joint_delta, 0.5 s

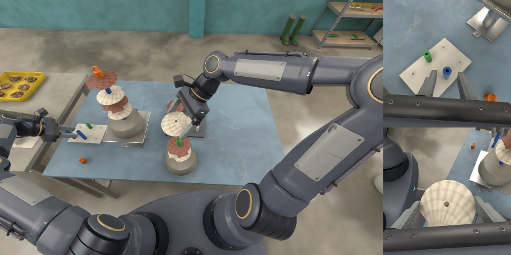R joints 23 21 50 107 3 59 -80, 366 -25 326, -15 60 -79, 97 24 0, 102. L joints 49 63 26 41 -1 75 -105, 577 481 94, 27 -56 -79, -90 -43 0, 40. Torso joints 518. Base. Camera 43 -12 770, 55 -11 -83, -19 -98 0

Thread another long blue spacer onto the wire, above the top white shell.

R498548473543469426483492 L492517498507498475502473 B500500500
